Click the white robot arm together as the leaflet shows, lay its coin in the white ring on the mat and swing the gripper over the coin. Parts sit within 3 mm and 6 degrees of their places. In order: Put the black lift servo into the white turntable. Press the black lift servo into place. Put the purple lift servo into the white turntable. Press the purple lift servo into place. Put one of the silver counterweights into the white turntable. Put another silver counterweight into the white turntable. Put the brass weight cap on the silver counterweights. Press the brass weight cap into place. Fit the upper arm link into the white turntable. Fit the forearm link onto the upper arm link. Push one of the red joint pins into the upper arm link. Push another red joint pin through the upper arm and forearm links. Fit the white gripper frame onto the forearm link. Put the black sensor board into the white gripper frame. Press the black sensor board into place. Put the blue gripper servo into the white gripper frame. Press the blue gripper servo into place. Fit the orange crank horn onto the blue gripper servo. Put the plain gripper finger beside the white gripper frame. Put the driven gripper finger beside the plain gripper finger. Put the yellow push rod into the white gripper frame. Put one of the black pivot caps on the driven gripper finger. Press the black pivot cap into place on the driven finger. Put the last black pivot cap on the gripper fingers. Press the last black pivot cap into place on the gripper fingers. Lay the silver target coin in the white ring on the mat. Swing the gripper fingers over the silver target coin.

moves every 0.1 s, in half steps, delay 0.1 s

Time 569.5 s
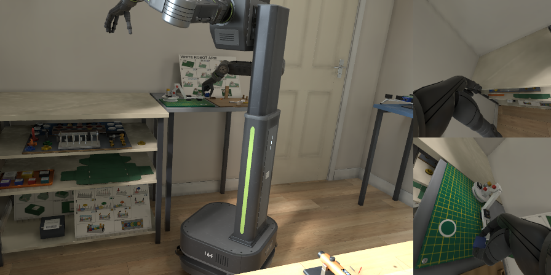C517 R509586760505598520404499528008t512524604i514554605m505536556r492534551l483534546e600536725 L416502609500600500587500450081t513510603i518411604m503410605r489410602l476412586e479482540

R504496502482428502500t501506499i500494499m500500498r500500498
R504496504482428500500t501504500i500496499m500501499r500501498
R503496506482428498500t501503500i500497499m500501500l500501500
R507496511482430496500t501502499i500498499m500500502r500501501l500500501e452406608
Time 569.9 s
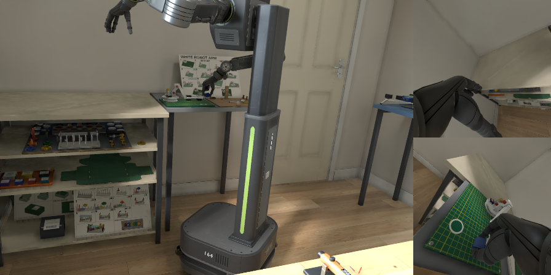C517 R508586759498599511401499488010t513523604i513555605m505537554r492534549l482534544e602520748 L416502609500600500587500450081t513510603i518411604m503410605r489410602l476412586e479482540

R507496513484430494500m500500503l500500502e451444572
R505496511486438497500t500501500i500499500m500500503r500500503l500499502
R502500504488448499500t499504499i500496499
R502502502490466499500t500510498i501490498
